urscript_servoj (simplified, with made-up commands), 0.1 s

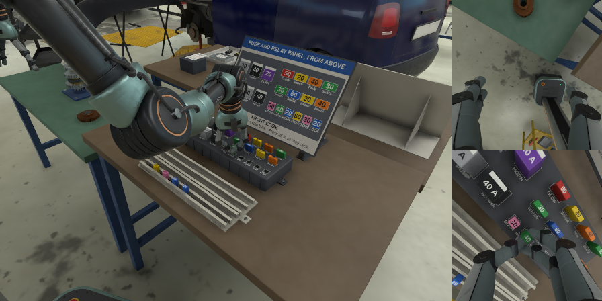R joints 2 31 84 29 -79 59, 460 -449 935, 15 -5 -99, 46 -88 12, 0, tips 0 -10 144, 12 11 148, -12 -6 140. L joints 23 21 92 21 -114 91, 514 360 1084, 0 0 -100, 0 -100 0, 126, tips 0 75 145, 12 -74 147, -12 -74 147. Torso joints 931. Base. Camera -226 -625 1442, 78 23 -59, 29 -96 1
right: servoj([0.0393, 0.5462, 1.4669, 0.5002, -1.3706, 1.0311])
right: rq_move(255)
right: set_thumb([0.000, -0.010, 0.144])
right: set_index([0.012, 0.011, 0.148])
right: set_middle([-0.012, -0.006, 0.140])
left: servoj([0.3933, 0.3683, 1.5993, 0.3735, -1.9907, 1.5823])
left: rq_move(0)
left: set_thumb([0.000, 0.075, 0.145])
left: set_index([0.012, -0.074, 0.147])
left: set_middle([-0.012, -0.074, 0.147])
set_torso([0.931])
set_base([0.000, 0.000, 0.0000])

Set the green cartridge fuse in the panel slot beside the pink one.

right: servoj([0.0379, 0.5383, 1.4481, 0.4945, -1.3539, 1.0236])
right: set_thumb([0.000, 0.011, 0.132])
right: set_index([0.012, -0.020, 0.130])
right: set_middle([-0.012, -0.012, 0.136])
left: servoj([0.3955, 0.3659, 1.5970, 0.3704, -1.9911, 1.5811])
set_base([0.000, 0.000, 0.0002])
